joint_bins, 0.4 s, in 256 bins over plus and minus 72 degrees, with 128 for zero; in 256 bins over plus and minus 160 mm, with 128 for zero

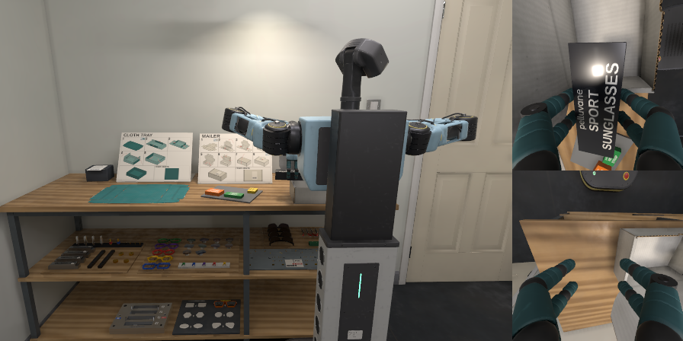R joints 105 70 -105 124 92 -73 -37, 432 -219 150, 17 18 -97, -3 98 17, 60, tips 18 -38 131, 19 38 131, -19 38 131, -19 -38 131. L joints 102 38 -105 108 85 -75 63, 486 113 128, 20 -2 -98, -97 12 -20, 53, tips 18 35 131, 19 -34 131, -19 -34 131, -19 35 131. Torso joints 688. Base. Camera -988 345 514, 97 -4 -25, -4 -100 1

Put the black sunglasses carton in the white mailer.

128 128 128 128 128 128 128 138 128 128 128 128 128 128 128 128 128 128 128 128 124 95 133 104 129 123 145 87 128 128 128 128 128 128 128 128 128 128 128 128 128 128 128 128
